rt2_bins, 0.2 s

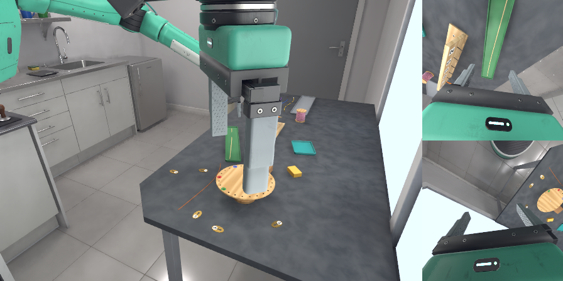R 489 -332 402, 0 0 -100, 0 100 0, 110. L 713 406 143, 18 22 -96, -95 28 -12, 80. Base. Camera 410 -565 533, 20 87 -45, 97 -24 -2

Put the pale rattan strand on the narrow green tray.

1 128 128 128 128 128 128 0 128 128 128 128 128 128 69 128 128 128
